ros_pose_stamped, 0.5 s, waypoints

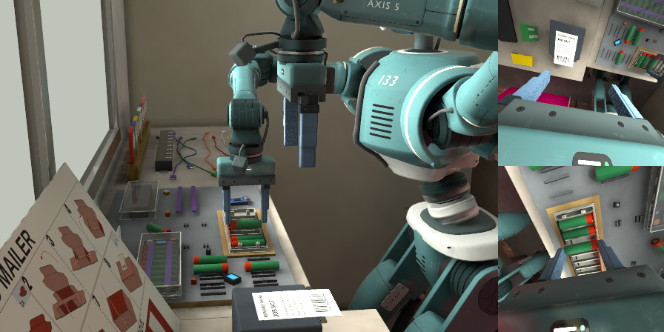R 403 70 66, 0 0 -100, 100 0 0, 62. L 360 381 285, 0 0 -100, 0 -100 0, 110. Base. Camera 517 1170 485, -10 -96 -27, -99 11 0
right_pose: {position: {x: 0.4030, y: 0.0704, z: 0.0657}, orientation: {x: 0.708, y: 0.707, z: -0.001, w: 0.001}}
right_gripper: {position: 0.0617}
left_pose: {position: {x: 0.3601, y: 0.3810, z: 0.2852}, orientation: {x: -1.000, y: -0.001, z: 0.000, w: 0.000}}
left_gripper: {position: 0.1100}
base: {forward: 0.0000, left: 0.0000, turn_left: 0.000}

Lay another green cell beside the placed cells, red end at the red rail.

right_pose: {position: {x: 0.4037, y: 0.0700, z: 0.0586}, orientation: {x: 0.709, y: 0.706, z: 0.000, w: -0.002}}
right_gripper: {position: 0.0519}
left_pose: {position: {x: 0.3602, y: 0.3808, z: 0.2852}, orientation: {x: -1.000, y: -0.001, z: 0.000, w: 0.000}}
